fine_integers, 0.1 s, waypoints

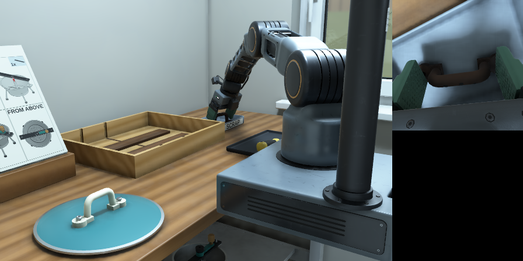R 581 -459 41, 42 -10 -90, -25 -97 -1, 84. Base. Camera -207 797 368, 56 -79 -25, -81 -58 -1
58066,-45903,4062,29961,-3887,6773,8408,0,0,0

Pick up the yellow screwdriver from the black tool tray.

55277,-45434,8062,29951,-3869,6745,8408,4,0,2
